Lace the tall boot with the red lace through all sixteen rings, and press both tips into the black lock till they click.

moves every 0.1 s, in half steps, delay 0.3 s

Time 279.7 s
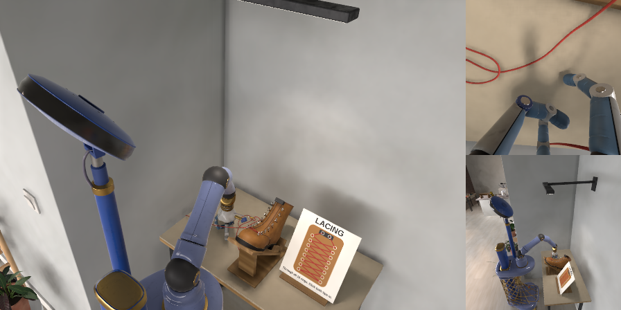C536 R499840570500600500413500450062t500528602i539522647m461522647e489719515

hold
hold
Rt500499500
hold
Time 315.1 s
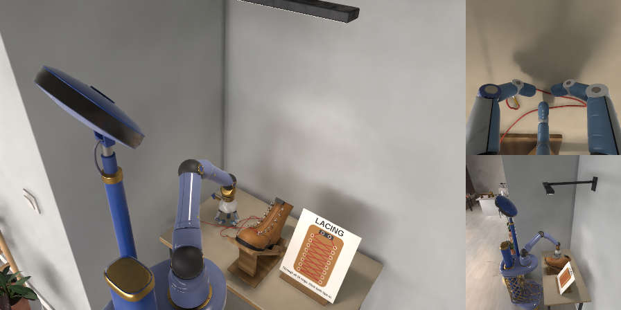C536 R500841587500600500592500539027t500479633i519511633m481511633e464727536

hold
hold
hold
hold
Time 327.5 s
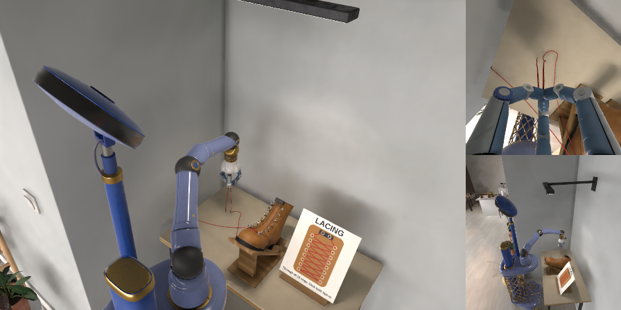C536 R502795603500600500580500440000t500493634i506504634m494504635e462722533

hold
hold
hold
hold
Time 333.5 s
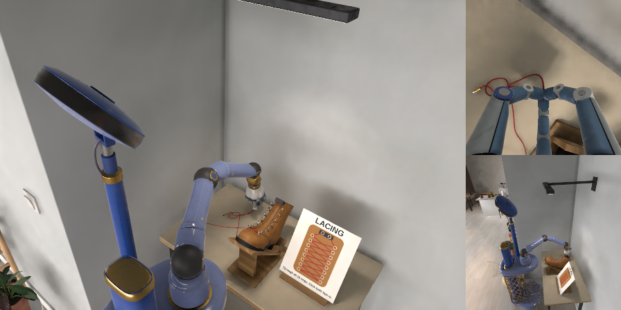C536 R537834605511598514579500439000t500493634i505504634m494504635e480742540

R511526500
R508522501
R508520501501500498500
R509516500
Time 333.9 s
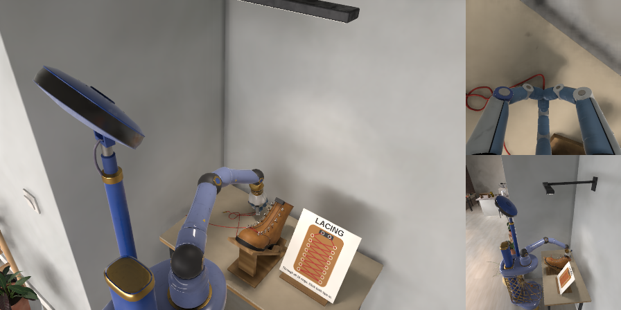C536 R540842605511598515579500439000t500493634i505504634m494504635e483749541

R504510500
hold
hold
hold
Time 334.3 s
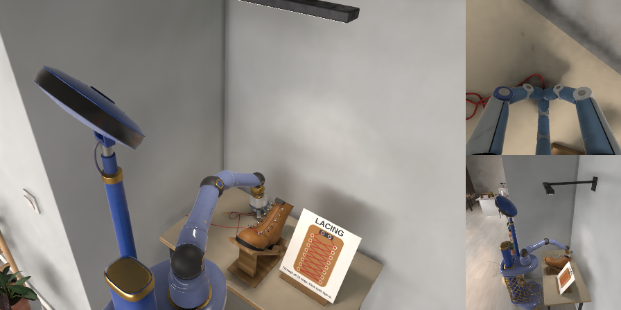C536 R542846606512598515579500439000t500493634i505504634m494504635e484751541

hold
hold
hold
hold
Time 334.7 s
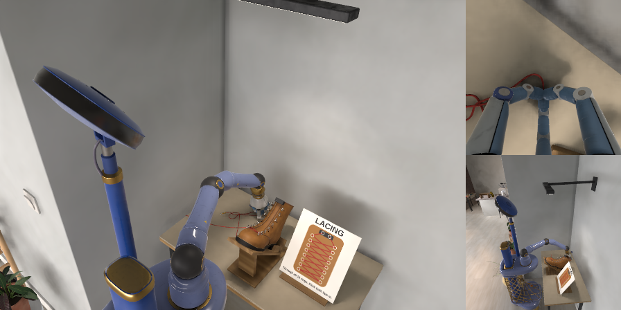C536 R542846606512598515579500439000t500493634i505504634m494504635e484751541

hold
hold
hold
hold
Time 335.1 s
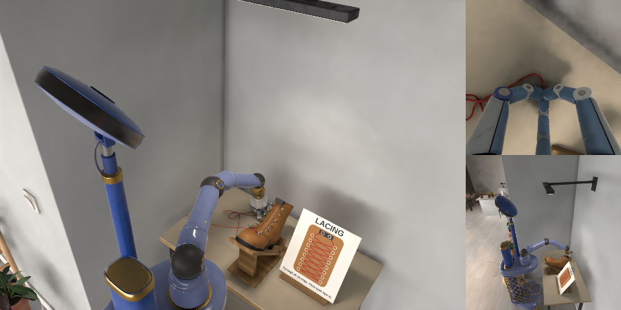C536 R541846606512598515579500439000t500493634i505504634m494504635e484751541

hold
hold
hold
hold
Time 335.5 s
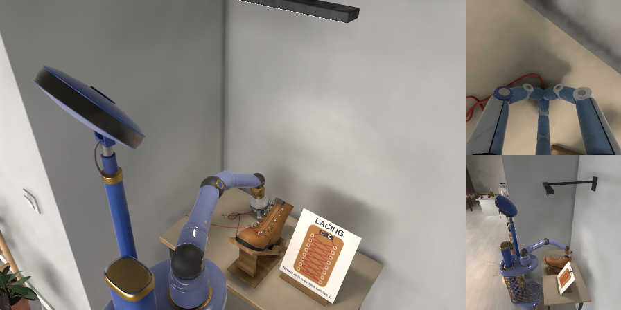C536 R541846606512598515579500439000t500493634i505504634m494504635e484751541

hold
hold
hold
hold
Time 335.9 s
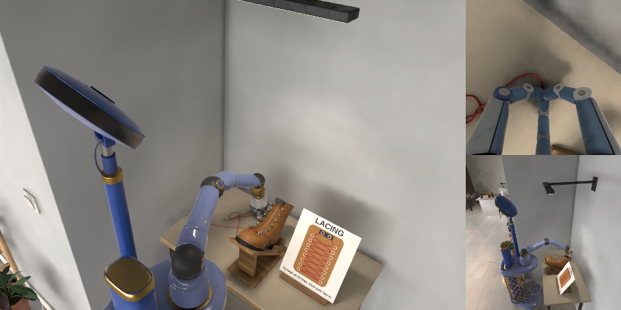C536 R541846606512598515579500439000t500493634i505504634m494504635e484751541

hold
hold
hold
hold
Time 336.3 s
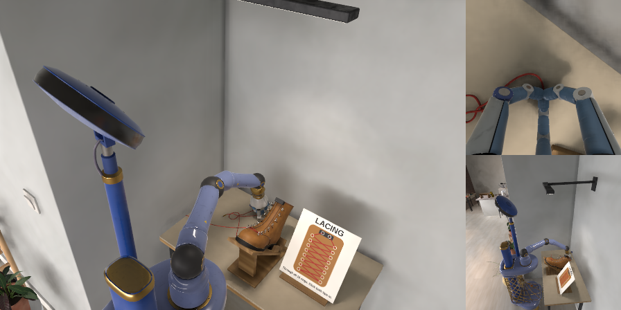C536 R541846606512598515579500439000t500493634i505504634m494504635e484751541

hold
hold
hold
hold
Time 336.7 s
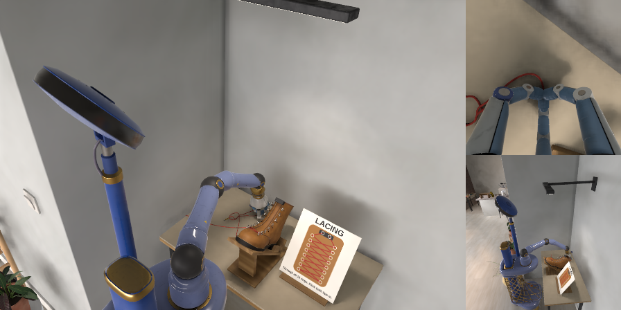C536 R541846606512598515579500439000t500493634i505504634m494504635e484751541

hold
hold
hold
hold
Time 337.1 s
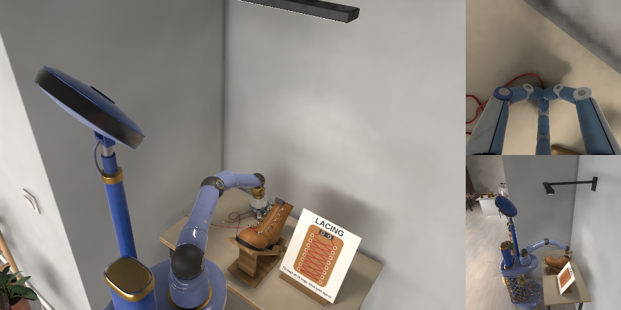C536 R541846606512598515579500439000t500493634i505504634m494504635e484751541

hold
hold
hold
hold
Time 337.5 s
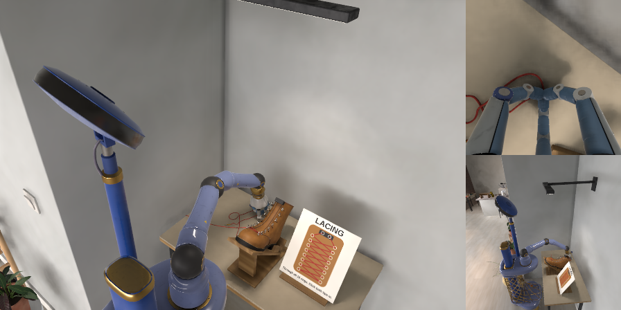C536 R541846606512598515579500439000t500493634i505504634m494504635e484751541

hold
hold
hold
hold
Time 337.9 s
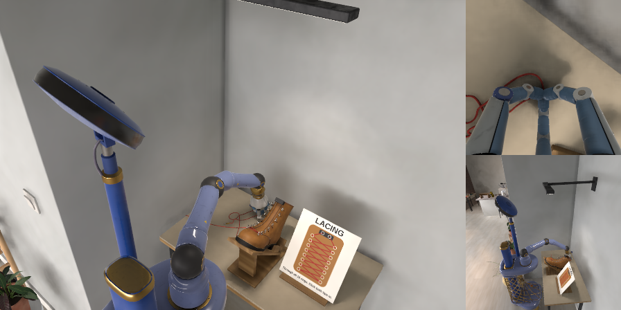C536 R541846606512598515579500439000t500493634i505504634m494504635e484751541

hold
hold
hold
hold
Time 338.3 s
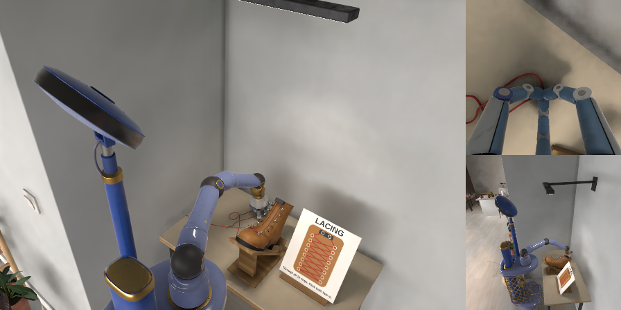C536 R541846606512598515579500439000t500493634i505504634m494504635e484751541

hold
hold
hold
hold
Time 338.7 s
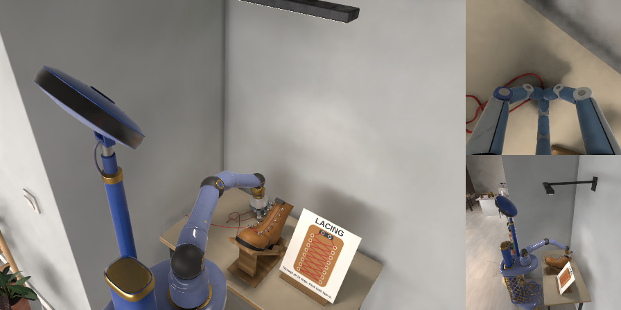C536 R541846606512598515579500439000t500493634i505504634m494504635e484751541

R489480500499500502500
R478462499
R472448498497498503500
R469446497494498504500
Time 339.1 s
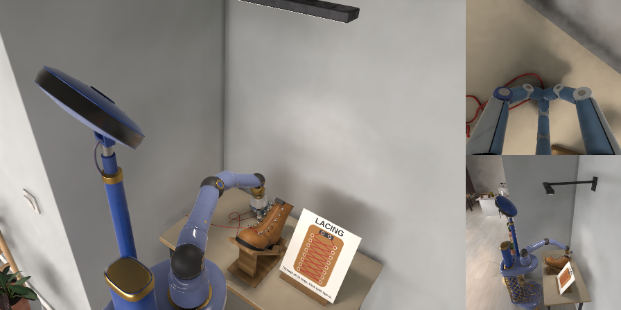C536 R541845606512598515579500439000t500493634i505504634m494504635e483750541

R469442497494500504500
R468442499495500502500
R468442499496500505500
R466444498496500505500
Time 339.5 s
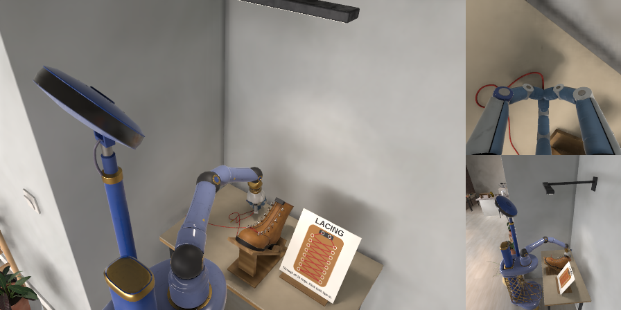C536 R535835605510599513580500440000t500493634i505504634m494504635e478742540

R466442498494500504500
R467444496494500504500
R470448498
R472454498497500503500
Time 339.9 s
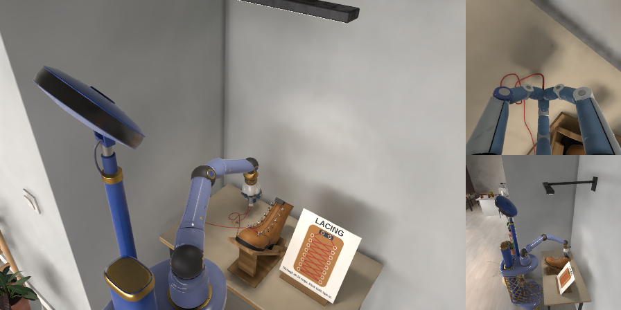C536 R527821604507599510580500440000t500493634i505504634m494504635e474734538

R470456498495500502500e482486496
R470456498495500502500e483484494
R470456498497500503500e485482493
R473458497496500505500e489482491
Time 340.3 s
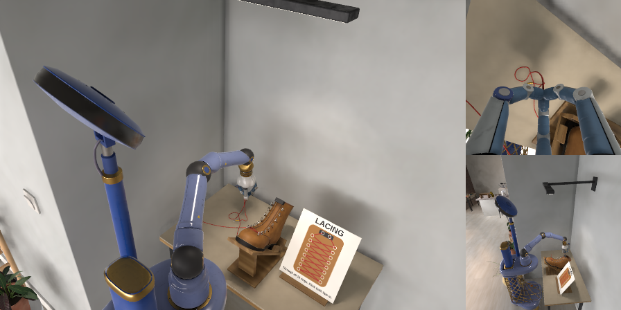C536 R521811604505600507580500440000t500493634i505504634m494504635e470729536

R471458496e488482492
R470456498497500503500
R470454498497500503500
R473458497497500503500
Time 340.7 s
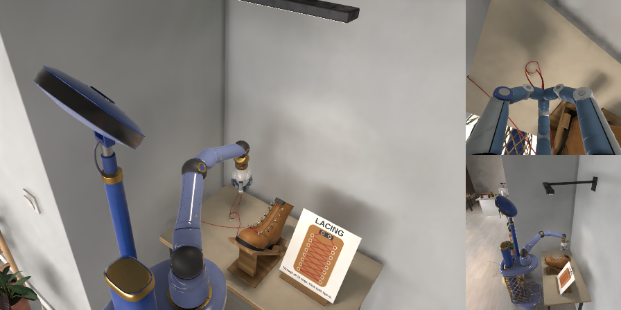C536 R515803603503600505580500440000t500493634i505504634m494504635e466724534

R470458498497500503500
R470456498497500503500
R475460497497500503500
R479468497497500503500
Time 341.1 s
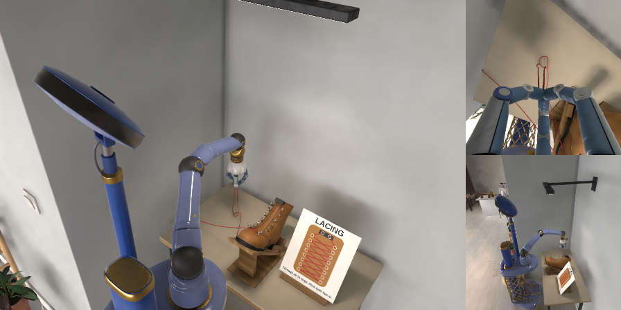C536 R509793602502600503580500440000t500493634i505504634m494504635e464720532

R487482499
hold
hold
hold
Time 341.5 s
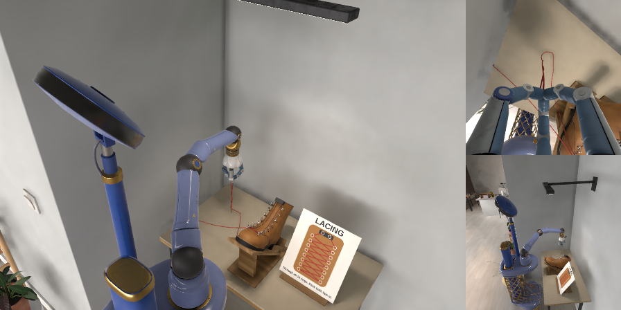C536 R504786602500600501580500440000t500493634i505504634m494504635e463718531

hold
hold
hold
hold
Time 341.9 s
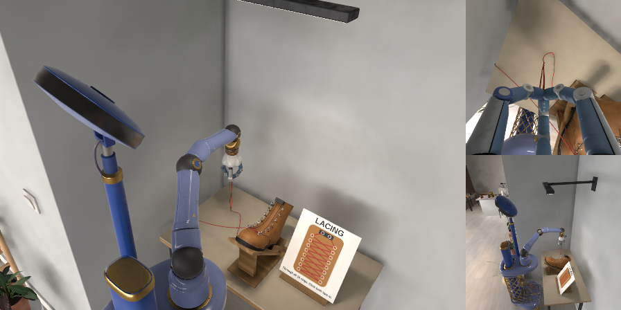C536 R504785602500600501580500440000t500493634i505504634m494504635e463718531

hold
hold
hold
hold
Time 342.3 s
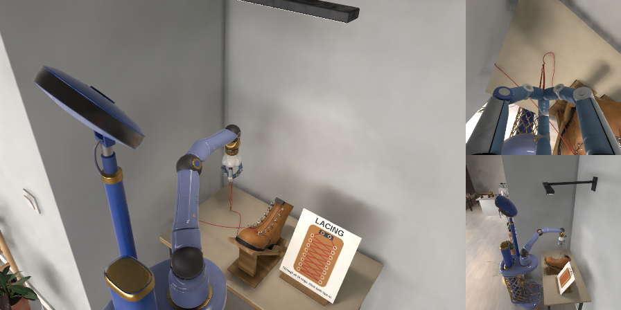C536 R504786602500600501580500440000t500493634i505504634m494504635e463718531

hold
hold
hold
hold
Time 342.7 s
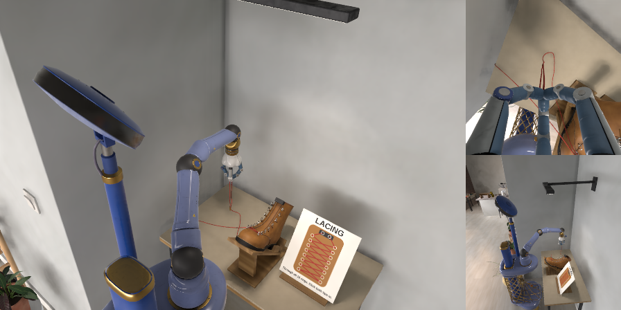C536 R504786602500600501580500440000t500493634i505504634m494504635e463718531

hold
hold
hold
hold
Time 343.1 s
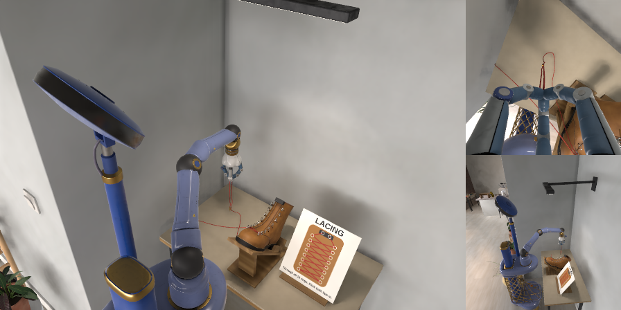C536 R504786602500600501580500440000t500493634i505504634m494504635e463718531

hold
hold
hold
hold
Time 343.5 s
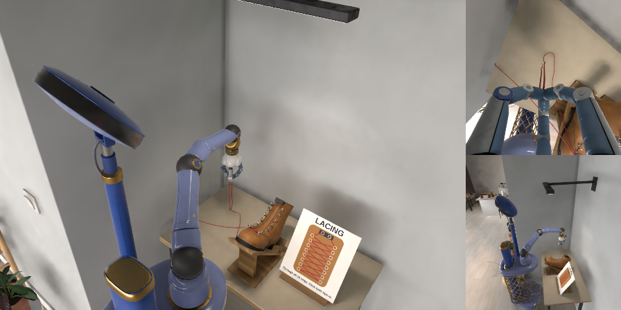C536 R504786602500600501580500440000t500493634i505504634m494504635e463718531

hold
hold
hold
hold
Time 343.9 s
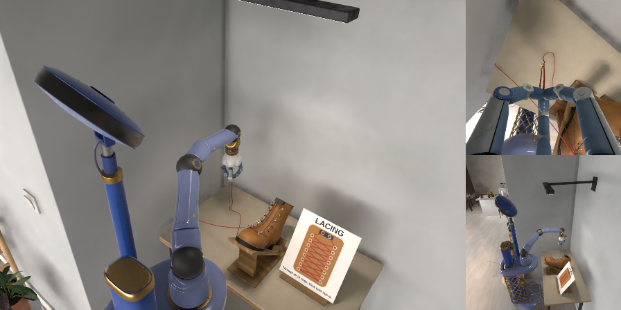C536 R504786602500600501580500440000t500493634i505504634m494504635e463718531

hold
hold
hold
hold
